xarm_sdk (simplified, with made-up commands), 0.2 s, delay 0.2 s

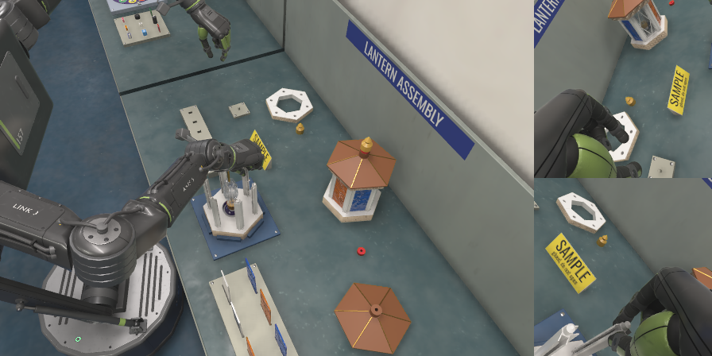R 555 -9 911, 10 9 -99, 73 67 13, 0, tips 15 36 123, 16 54 126, 7 45 63, -10 43 56, -22 42 51. L 498 339 1012, 0 0 -100, -87 50 -1, 12, tips 15 -27 125, 15 -66 125, 6 -43 74, -10 -40 66, -22 -39 59. Base. Camera 547 -664 1731, 6 60 -80, 100 -10 0
right.set_servo_cartesian([555.3, -8.8, 910.9, 172.4, 0.1, 132.8])
right.set_gripper_position(0)
right.move_thumb(14.8, 36.3, 123.3)
right.move_index(16.3, 54.1, 125.5)
right.move_middle(6.7, 45.2, 62.6)
right.move_ring(-10.1, 43.0, 56.0)
right.move_little(-21.8, 41.6, 51.1)
left.set_servo_cartesian([498.1, 339.4, 1012.4, -179.7, 0.0, -120.0])
left.set_gripper_position(110)
left.move_thumb(15.1, -27.4, 124.6)
left.move_index(15.1, -66.4, 125.3)
left.move_middle(6.1, -43.3, 74.2)
left.move_ring(-9.7, -40.1, 65.6)
left.move_little(-21.6, -39.3, 59.3)
base.move(0.0, 0.0, 0.0)

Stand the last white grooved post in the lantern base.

right.set_servo_cartesian([555.8, -9.6, 907.8, 172.4, 0.0, 132.7])
right.move_thumb(15.2, 35.2, 123.3)
right.move_index(15.8, 54.7, 125.6)
right.move_middle(6.7, 45.2, 62.4)
right.move_ring(-10.3, 43.3, 55.8)
right.move_little(-21.4, 41.4, 51.5)
left.set_servo_cartesian([500.4, 339.7, 1010.9, -179.8, 0.0, -120.0])
left.set_gripper_position(107)
left.move_thumb(15.5, -27.9, 124.5)
left.move_index(15.2, -66.5, 125.5)
left.move_middle(6.0, -43.4, 74.5)
left.move_ring(-9.8, -40.2, 65.8)
left.move_little(-21.4, -39.3, 59.3)
base.move(-0.1, 0.1, 0.0)
